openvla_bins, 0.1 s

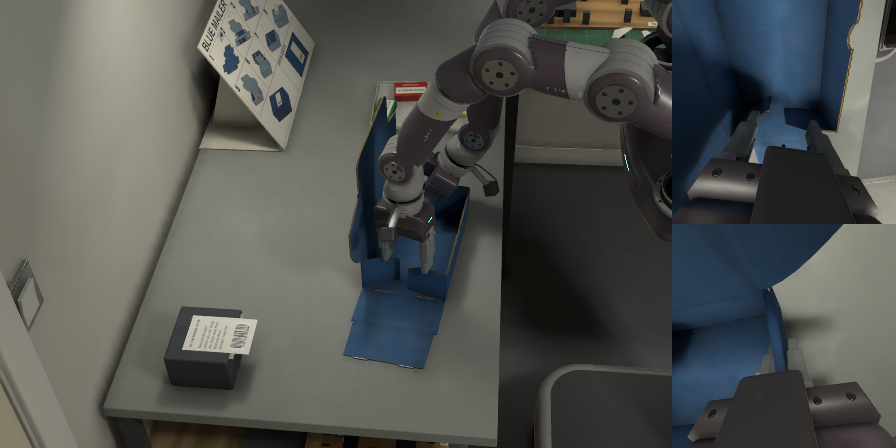R 170 -43 1923, -40 57 72, 28 -67 69, 14. L 127 60 1732, 9 74 66, 86 28 -43, 68. Base. Camera 1321, -7 -73 -68

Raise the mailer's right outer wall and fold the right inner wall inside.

128 128 128 128 128 128 27 128 128 128 128 128 128 189 128 128 128
